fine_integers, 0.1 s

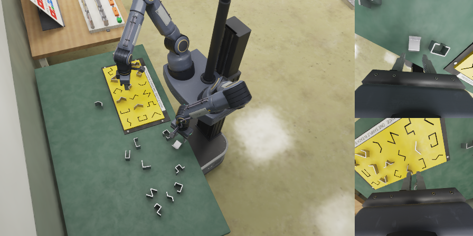R 421 -151 181, 0 0 -100, 56 83 0, 13. L 324 206 56, 0 -1 -100, 21 -98 1, 46. Base. Camera 871 778 1457, -36 -41 -84, -80 60 6
42127,-15140,18074,-9142,-30055,15,1300,32429,20620,5629,31161,3355,3,4610,0,0,0

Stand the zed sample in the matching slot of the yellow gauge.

42133,-15141,18073,-9142,-30055,17,1300,32490,20682,4947,31161,3356,-150,4610,17,-4,0
